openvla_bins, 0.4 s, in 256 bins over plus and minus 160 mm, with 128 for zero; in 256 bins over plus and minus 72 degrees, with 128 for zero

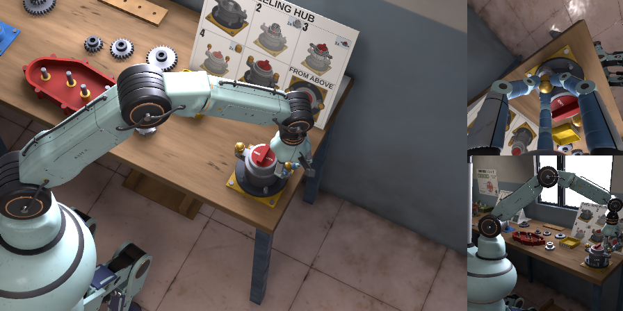R 133 25 1930, -1 47 88, -100 -4 1, 16, tips 0 -16 146, 15 7 146, -13 8 145. Base. Camera 1834, 1 -47 -88

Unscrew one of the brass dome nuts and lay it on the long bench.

128 122 116 128 128 128 2 128 128 128 128 128 128 128 128 128 128 128 128
